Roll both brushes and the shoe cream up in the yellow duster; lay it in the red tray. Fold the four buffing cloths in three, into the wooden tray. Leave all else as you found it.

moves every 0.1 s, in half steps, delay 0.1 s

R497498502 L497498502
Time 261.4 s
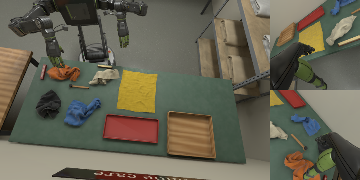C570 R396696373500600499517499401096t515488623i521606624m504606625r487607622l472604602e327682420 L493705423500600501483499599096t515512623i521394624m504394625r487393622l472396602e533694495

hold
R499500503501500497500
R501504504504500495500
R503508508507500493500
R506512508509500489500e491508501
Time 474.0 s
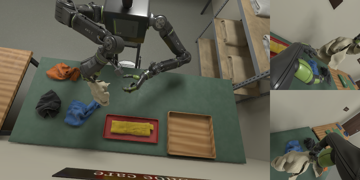C570 R462648314487599494411486457000t511534625i523545624m507551627r490543556l478542551e435614381 L501689328400508502502500600062t515492624i524414626m506415625r490460566l478461560e612704389

hold
R498498504
hold
hold
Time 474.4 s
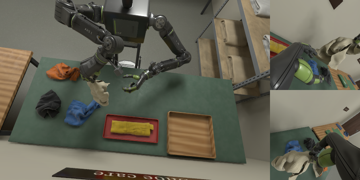C570 R462648314487599494411486457000t511534625i523545624m507551627r490543556l478542551e435614381 L501689328400508502502500600062t515492624i524414626m506415625r490460566l478461560e612704389

hold
hold
hold
hold
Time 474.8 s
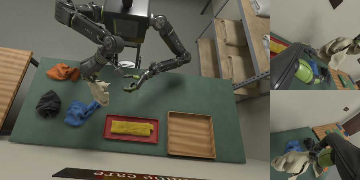C570 R462648314487599494411486457000t511534625i523545624m507551627r490543556l478542551e435614381 L501689328400508502502500600062t515492624i524414626m506415625r490460566l478461560e612704389

hold
hold
hold
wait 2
L482492495t500494500i500505500m500505500
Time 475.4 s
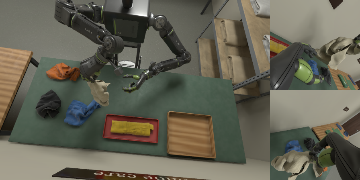C570 R462648314487599494411486457000t511534625i523545624m507551627r490543556l478542551e435614381 L501689328400508502502500600062t515492624i524414626m506415625r490460566l478461560e612704389

L466488489499500503500
L456486486499502503500t500494500m500505500
L452488487499502503500t500500501i500501500m500501500
L450488491t500492500i500504500m500504500r500500499l500500499
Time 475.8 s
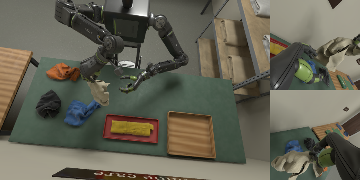C570 R462648314487599494411486457000t511534625i523545624m507551627r490543556l478542551e435614381 L494687325400507503503500600052t515486624i524419626m506420625r490460566l478461560e604708383

L449492496499500503500t500498500i500503500m500502500r500499500l501500500
L451494500t501490498i500505499m500505499r500500499l501500499
L453494503t500502500i500501500m501500500r500500501l500500501
L459494504
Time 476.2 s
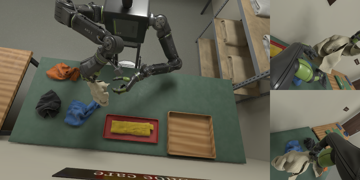C570 R461648314487599494411486457000t511534625i523545624m507551627r490543556l478542551e435614381 L483686324400505504504500600042t515480624i523423625m506424625r490460566l479461559e592713378

L466496504m500498501
L473498504
L481498504
L491498504
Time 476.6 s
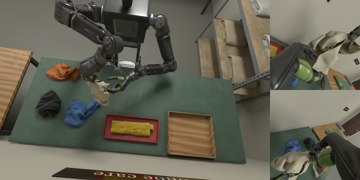C570 R461648314487599494411486457000t511534625i523545624m507551627r490543556l478542551e435614381 L476686324400505504504500600047t515484625i524423626m506422626r490460567l478461560e586716377

hold
hold
hold
hold
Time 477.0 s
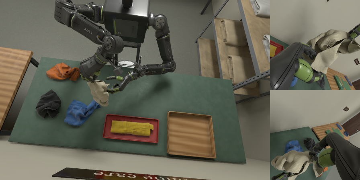C570 R461648315487599494411486457000t511534625i523545624m507551627r490543556l478542551e435614381 L475686324400505504504500600047t515484625i524423626m506422626r490460567l478461560e586716377

hold
hold
Lt500496500i500504500m500504500
Lt500494500i500505500m500505500
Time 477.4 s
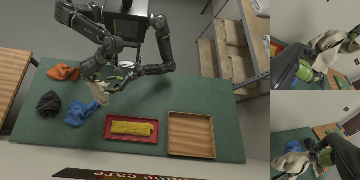C570 R461648314487599494411486457000t511534625i523545624m507551627r490543556l478542551e435614381 L475686324400505504504500600046t515484625i524423626m506423626r490460567l478461560e586716377

Li500505500m500505500
Lt500495500i500505500m500505500
Lt500495500i500505500m500505500
Li500505500m500506500
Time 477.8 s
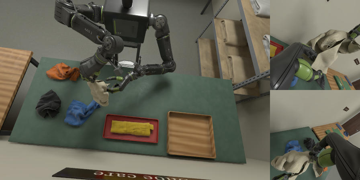C570 R461648314487599494411486457000t511534625i523545624m507551627r490543556l478542551e435614381 L475686324400505503504500600032t515477625i524430626m506429626r490460567l478461560e586716377

Lt500495500i500506500m500506500
Lt500495500i500506500m500506500
Lt500495500i500506500m500506500
Lt500495500i500506500m500506500
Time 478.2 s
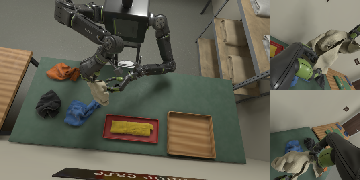C570 R461648314487599494411486457000t511534625i523545624m507551627r490543556l478542551e435614381 L475686324400505503504500600019t515471625i524437626m506437626r490460567l478461560e586716377

Lt500495500i500506500m500506500
Lt500495500i500506500m500506500
Lt500495500i500506500m500506500
Lt500495500i500506500m500506500
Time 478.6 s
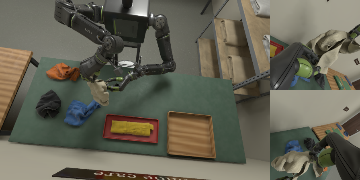C570 R461648314487599494411486457000t511534625i523545624m507551627r490543556l478542551e435614381 L475686324400505503503500600007t515466625i524444626m506444626r490460567l478461560e586716377

Lt500494500i500506500m500506500
Lt500494500i500507499m500506500
Lt500494499i500506498m500506499
Lt500492499
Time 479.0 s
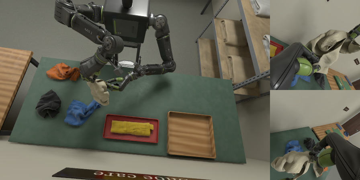C570 R461648314487599494411486457000t511534625i523545624m507551627r490543556l478542551e435614381 L475686324400505503504500600000t515463626i524450626m506449627r490460567l478461560e586716377

Lt500491497m500505497r500500499
Lt502475490i496509496m499512493r500500497l501500498
Lt505461480i494516492m497519488
Lt506455475i493518490m496521486r500500497l501500497
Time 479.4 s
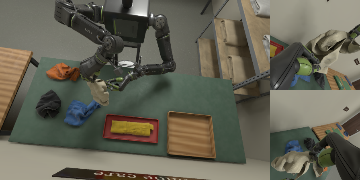C570 R461648314487599494411486457000t511534625i523545624m507551627r490543556l478542551e435614381 L475686324400505503504500600000t515463626i523453625m508450626r490460564l479461559e586716377

Li494519490r500500497l501500497
Lr500500497
Li493517491r500500497l501500498
Lr500500497l500500498
Lm497522486l500500498
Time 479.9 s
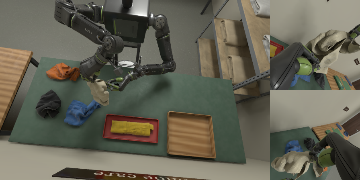C570 R461648314487599494411486457000t511534625i523545624m507551627r490543556l478542551e435614381 L475686324400505504504500600000t515461625i524455624m507449627r490460560l479461554e586716377

Lr500499497l500500498
Ll500499498
hold
Lr499499499l500499499
Ll500499499
Lr500499499
R500502510500492500500e491492508 L508494504499500496500r500499499l500499499
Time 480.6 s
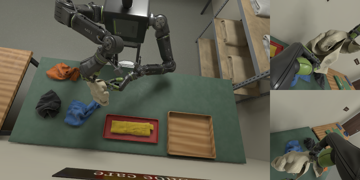C570 R461648314487599494411486457000t511534625i523545624m507551627r490543556l478542551e435614381 L475686324400505504504500600000t515460625i524454624m506450627r490459557l478459552e586716377

R501506516500482500500e479484519 L519488506499502488500
R502506520498474501500e470484523 L525482512499502484500r500499499
R503510522498472501500e468486524 L529480514499502481500e542446480
R503510522498470501500e469484526 L530480511499502481500e544440482
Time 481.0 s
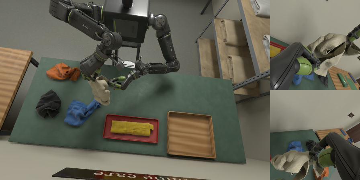C570 R462650318488599491420485442000t511534625i523545624m507551627r490543556l478542551e429610386 L481683326401516505505500600000t515459625i524454624m506450627r490458556l478458551e593707374

R504510519500470500500e467490523 L528478509499502481500e537444487
R504512519500470500500 L527478511499504481500
R504512519498470501500 L527478511497504482500
R503512522497470499500 L527478511496502481500
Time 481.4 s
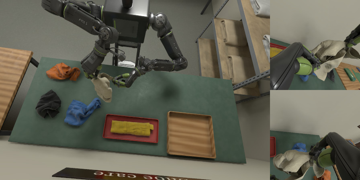C570 R463653322489599487436483425000t511534625i523545624m507551627r490543556l478542551e421609390 L487679328405529506507500600000t516459625i524454624m506450627r490457556l478458551e601696372

R503512522496470498500 L525476512494502480500
R505512521496470498500 L524476510492502481500
R505512521496470498500 L524476510492500481500
R505512518495470496500 L524476510492500481500
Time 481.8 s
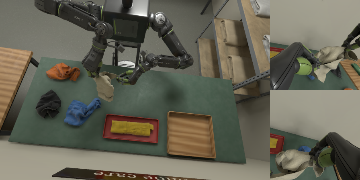C570 R465656326494598482455481413000t511534625i523545624m507551627r490543556l478542551e412612394 L493675329410543505507504600000t516459625i524454624m506450627r490457556l478458551e606686371

R505512518493470497500 L521474510490500482500
R506514520493472497500 L520474511490500482500
R506512520495472496500 L521476510490500482500
R506510515495474496500 L518478509490502482500
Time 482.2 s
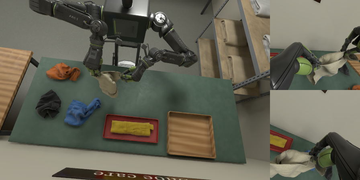C570 R467659329500597477475478406000t511534625i523545624m507551627r490543556l478542551e403616396 L499670331417555502508510599000t516459625i525454624m506450627r490457556l478458551e608679371

R506510513495476496500 L516478509493502486500
R505508511496480498500 L512482506495500489500
R505504511496486498500 L509486506496500491500
R503502508499492498500 L505490504
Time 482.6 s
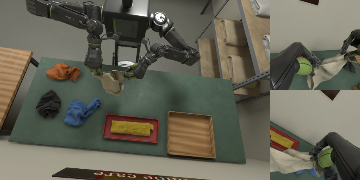C570 R468661331506596474488475404000t511534625i523545624m507551627r490543556l478542551e397620398 L502667332422563500510513599000t516459625i525454624m506450627r490457556l478458551e609674371

L502494503499500498500
hold
hold
hold
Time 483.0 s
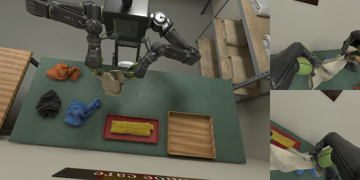C570 R468661332506596474490475404000t511534625i523545624m507551627r490543556l478542551e397620398 L502666332423563499510514599000t516459625i525454624m506450627r490457556l478458551e609674371

hold
hold
R501498502
hold
